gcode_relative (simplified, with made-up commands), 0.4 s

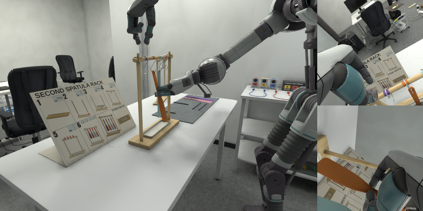R 654 305 219, 92 -21 -34, 24 97 5, 1, tips 25 42 133, 27 72 136, 9 55 79. L 695 375 450, 0 0 -100, -98 19 0, 7, tips 22 -38 153, 24 -77 155, 8 -54 93. Base. Camera 420 1089 420, 27 -91 -30, -96 -28 -1

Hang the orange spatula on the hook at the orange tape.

T1 G91 G1 X15.4 Y-3.8 Z-1.6 A-1.9 B-7.3 C0.0 S0.0
T2 G91 G1 X0.0 Y0.0 Z0.0 A0.0 B0.0 C0.0 S6.2
